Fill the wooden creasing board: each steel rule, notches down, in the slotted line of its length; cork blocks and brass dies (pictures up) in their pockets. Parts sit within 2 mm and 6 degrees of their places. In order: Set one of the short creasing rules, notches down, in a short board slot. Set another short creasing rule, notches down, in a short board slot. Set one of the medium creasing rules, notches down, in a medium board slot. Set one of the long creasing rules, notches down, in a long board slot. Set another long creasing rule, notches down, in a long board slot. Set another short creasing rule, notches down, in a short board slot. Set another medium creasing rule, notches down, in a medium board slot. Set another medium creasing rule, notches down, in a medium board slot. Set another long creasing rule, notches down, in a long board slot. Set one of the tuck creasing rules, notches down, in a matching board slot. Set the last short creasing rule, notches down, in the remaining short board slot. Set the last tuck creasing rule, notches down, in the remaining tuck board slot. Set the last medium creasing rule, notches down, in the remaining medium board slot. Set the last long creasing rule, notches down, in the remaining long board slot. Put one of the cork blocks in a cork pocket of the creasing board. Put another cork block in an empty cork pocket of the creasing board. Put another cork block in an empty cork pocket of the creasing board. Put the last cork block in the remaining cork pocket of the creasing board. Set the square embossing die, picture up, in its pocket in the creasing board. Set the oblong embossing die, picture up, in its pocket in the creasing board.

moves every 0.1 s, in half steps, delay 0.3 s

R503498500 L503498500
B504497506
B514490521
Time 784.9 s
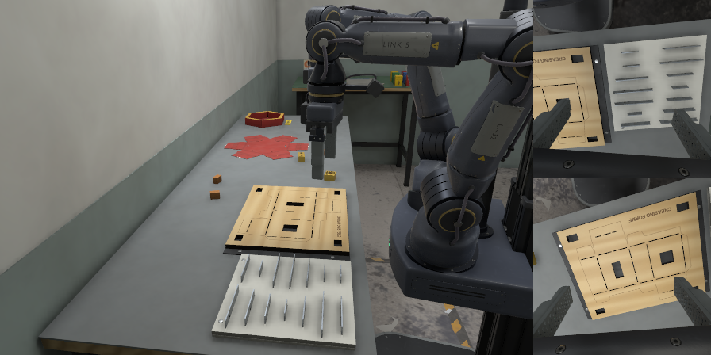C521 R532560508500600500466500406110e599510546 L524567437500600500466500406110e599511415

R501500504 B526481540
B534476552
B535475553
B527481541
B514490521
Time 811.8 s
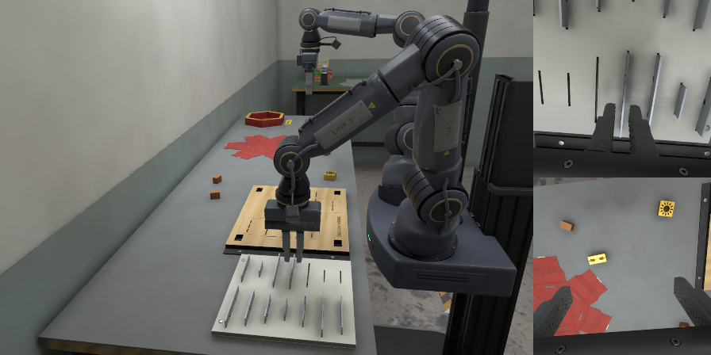C521 R535559608500600500483500401110e609510583 L508621434501600500401500517014e568513426

hold
hold
L503500500500500500486
hold
hold
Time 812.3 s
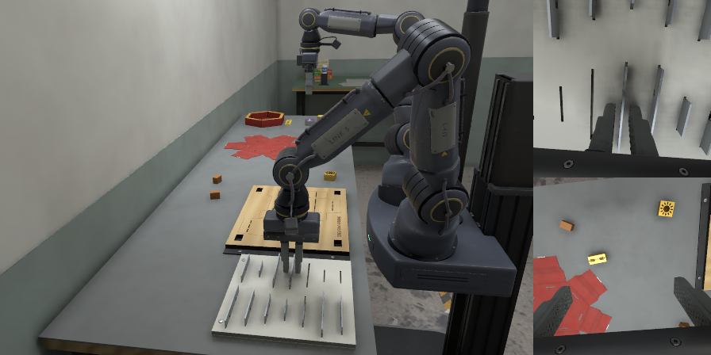C521 R535559608500600500483500401110e609510583 L508624434500600500401500517014e566514426

hold
L500494500
L500478500
L501462501501498501500
L503456506501486501500
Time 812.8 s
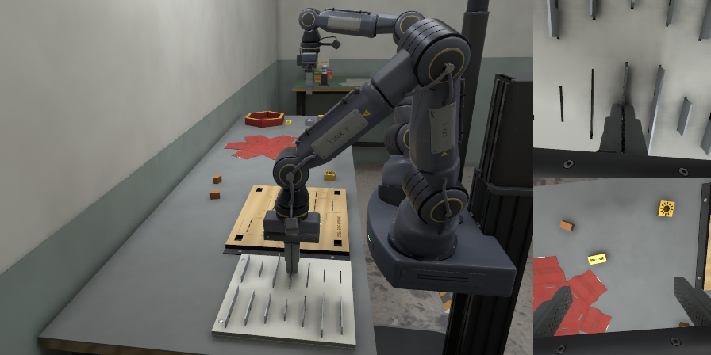C521 R535559608500600500483500401110e609510583 L508624434500600500401500517001e566514426

L502458513500474500500
L500466523500466500500
L502480530500462500500
L503488534500460500500
L502492535500460500500
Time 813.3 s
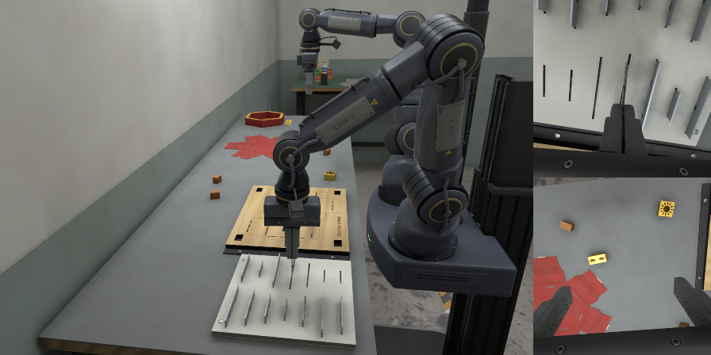C521 R535559608500600500483500401110e609510583 L508615436500600500400500501001e572512427

L501494537500460500500
L502496535500460500500
L502496535500460500500
L502496535500460500500
L502498535500460500500
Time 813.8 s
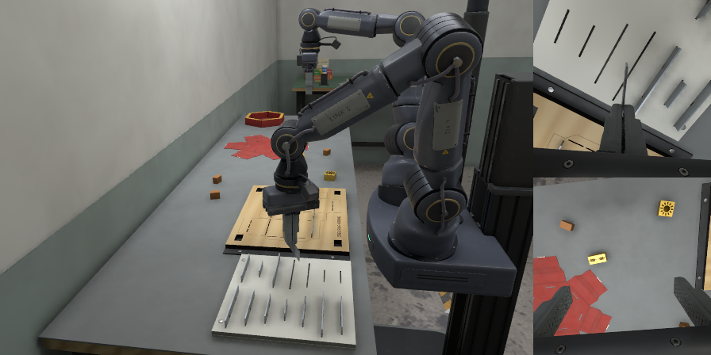C521 R535559608500600500483500401110e609510583 L508613446500600500406500466001e572512428

L502498535500460500500
L501498537501460501500
L501500537501460501500
L503502537501460499500
L502502535501460499500
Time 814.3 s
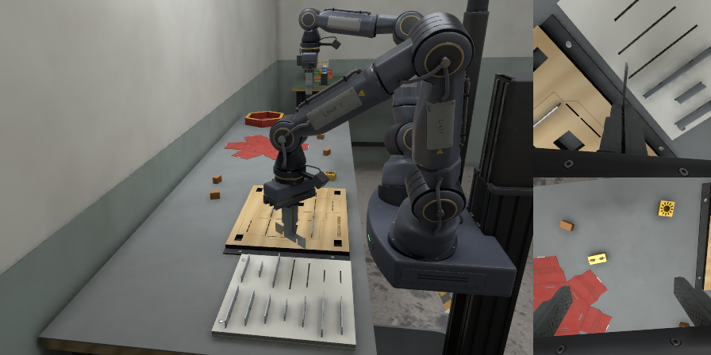C521 R535559608500600500483500401110e609510583 L508612455500600500424500435001e569512430

L501502534500460500500
L502502535500458500500
L502506535500460500500
L501510534501460501500
L500516528501460501500
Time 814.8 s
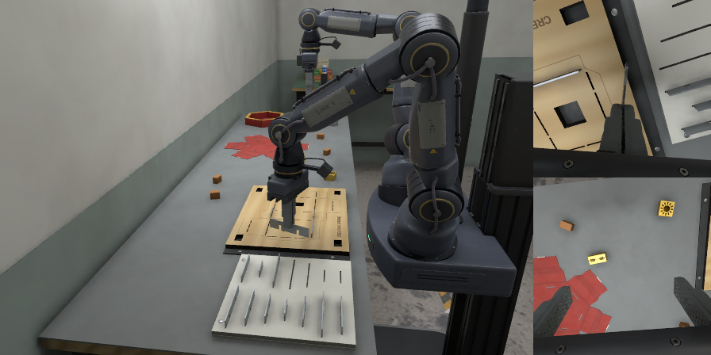C521 R535559608500600500483500401110e609510583 L508613464500600500452500412001e565512432

L502522524500462500500
L502526513500474500500
L501524504
L504514499
L504504499500500500500
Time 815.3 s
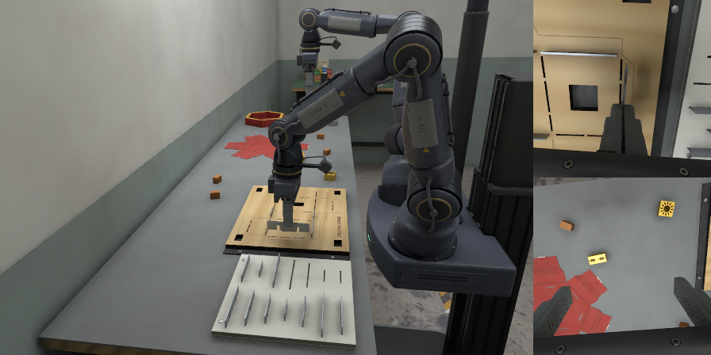C521 R535559608500600500483500401110e609510583 L508618471500600500482500402001e560513436

hold
hold
hold
L500502500
L500504500
L501508499
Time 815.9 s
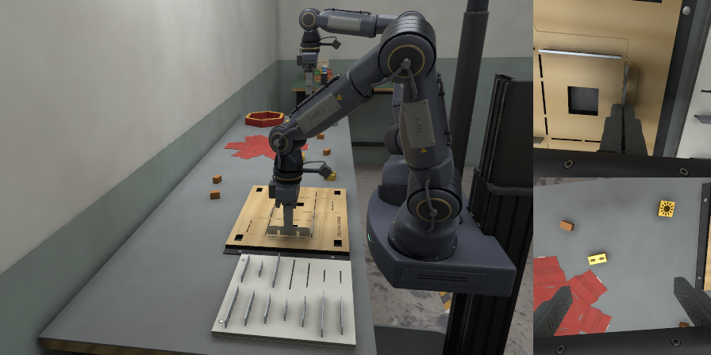C521 R535559608500600500483500401110e609510583 L508620471500600500483500401001e559513437

L501510499
L501510499
L501510499
L501510499
L501512499
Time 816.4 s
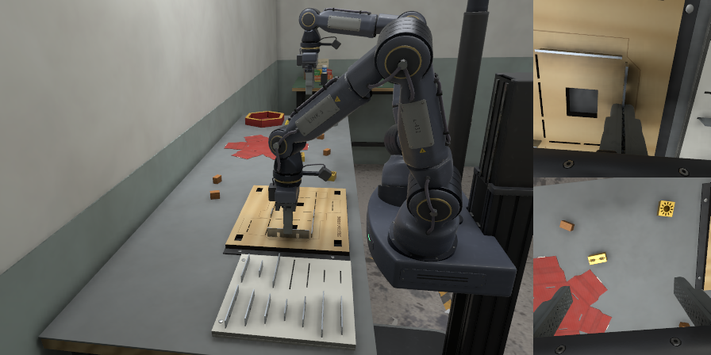C521 R535559608500600500483500401110e609510583 L508622471500600500483500401001e558513437

L501510499
hold
hold
L503500500500500500513
hold
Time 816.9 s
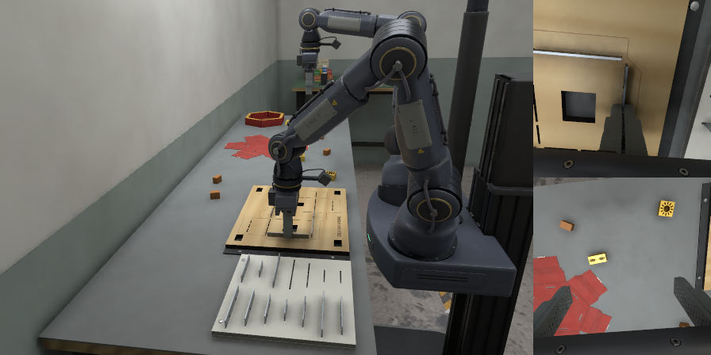C521 R535559608500600500483500401110e609510583 L508625471500600500483500401001e556514438

hold
hold
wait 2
L501498499
L501486499
L501470499500502500500
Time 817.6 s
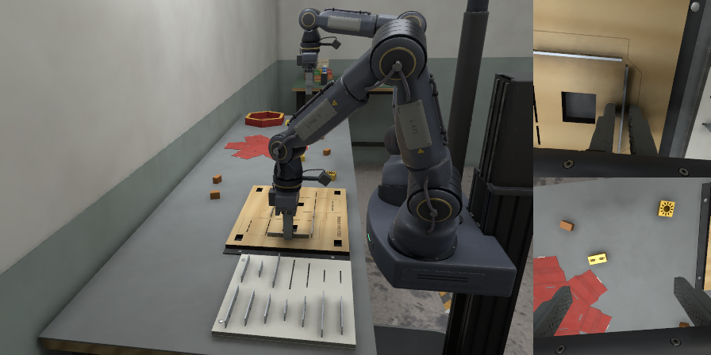C521 R535559608500600500483500401110e609510583 L508625471500600500483500401014e556514438

L498464493500516500500
L497470483500530500500
L495478476500538500500
L495484470500540500500
L494488466500540500500
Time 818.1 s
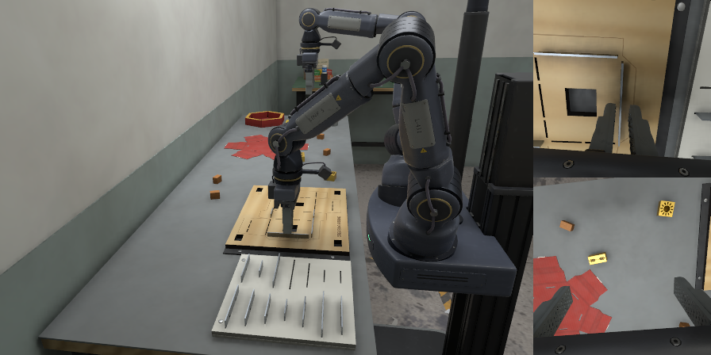C521 R535559608500600500483500401110e609510583 L507619470500600500473500404014e560513436

L495492465500540500500
L494494466500540500500
L494496466500540500500
L492496465500540500500
L494498463500540500500
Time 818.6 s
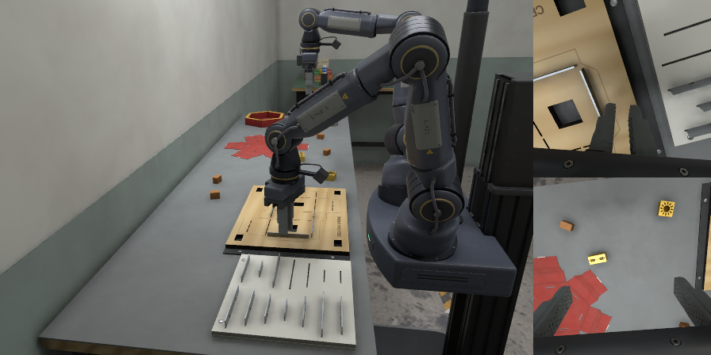C521 R535559608500600500483500401110e609510583 L506616462500600500441500420014e563513432

L495498465499540501500
L495498465499540501500
L494498466500540500500
L492500465500540500500
L494500466500540500500
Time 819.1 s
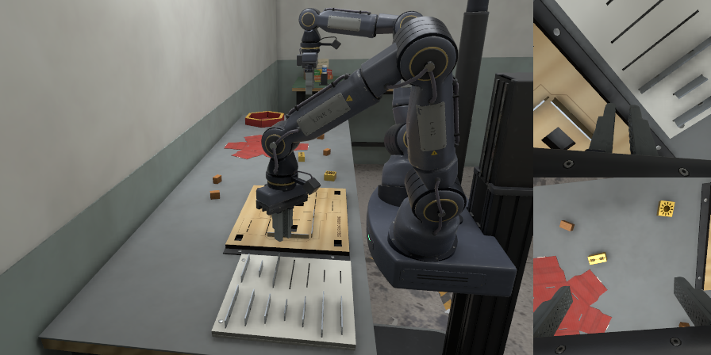C521 R535559608500600500483500401110e609510583 L504616453500600500416500446014e564513430

L495500465500540500500
L494502463500542500500
L492502465500540500500
L494504466499540501500
L495506468499540501500
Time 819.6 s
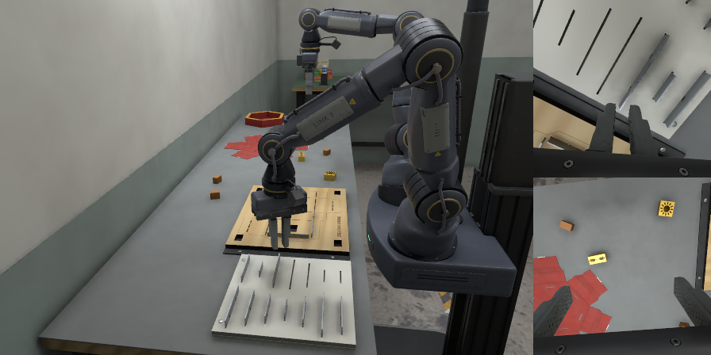C521 R535559608500600500483500401110e609510583 L502616444500600500402500479014e564514427

L495516470500538500500
L497526477500532500500
L498532487500520500500
L501530496
L503520500
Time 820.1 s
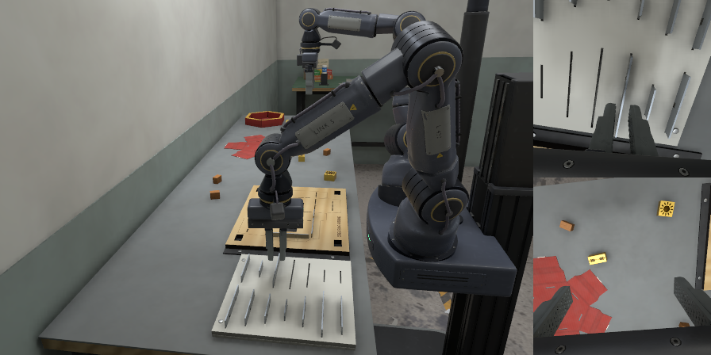C521 R535559608500600500483500401110e609510583 L500620436500600500401500513014e562515425

hold
hold
L500498500501500501486
hold
hold
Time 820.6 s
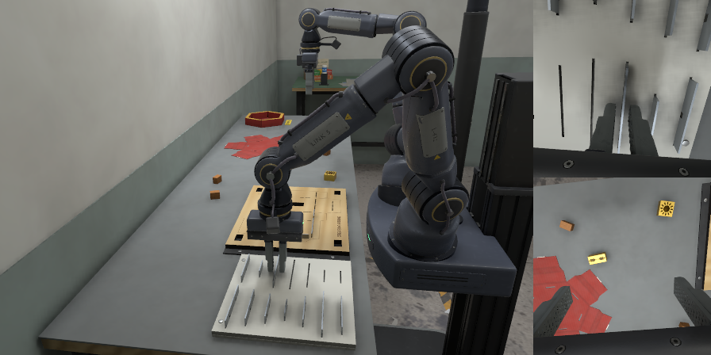C521 R535559608500600500483500401110e609510583 L500624435500600500401500516014e560516425

hold
hold
L503484500
L503466500
L503452508499490501500
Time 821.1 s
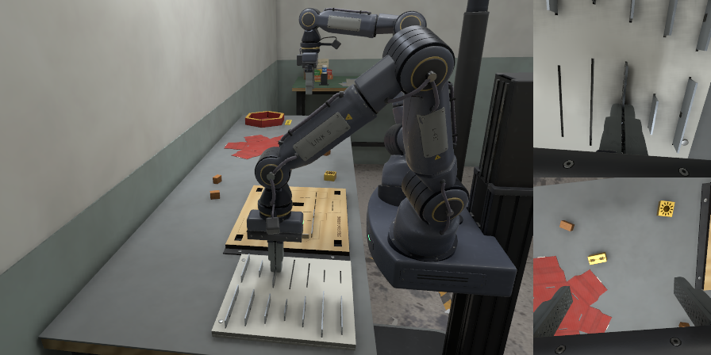C521 R535559608500600500483500401110e609510583 L500624435500600501401500516001e560516425

L506450520500478500500
L509460534500468500500
L511476547500464500500
L514488555499460499500
L514492555501460499500
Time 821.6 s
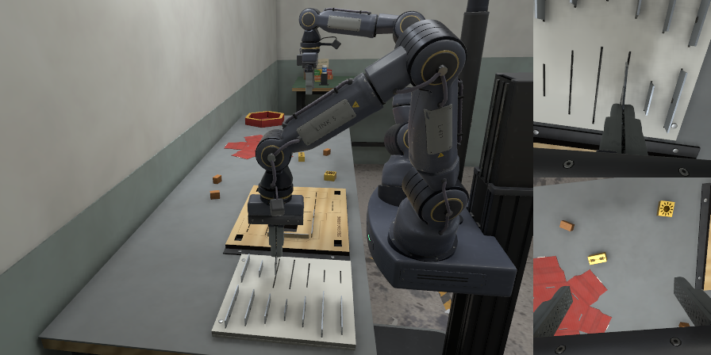C521 R535559608500600500483500401110e609510583 L500614439499600500400499503001e566514426

L512496556501460499500
L512498556500460500500
L512498556500460500500
L514498555501460501500
L514498555501460501500
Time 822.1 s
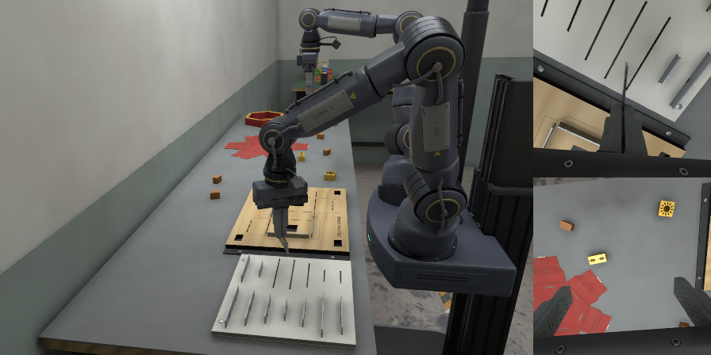C521 R535559608500600500483500401110e609510583 L503612453500600500405500468001e565513429

L514500555500460500500
L512500556500460500500
L512498556501458499500
L512498554501460499500
L512498554500460500500
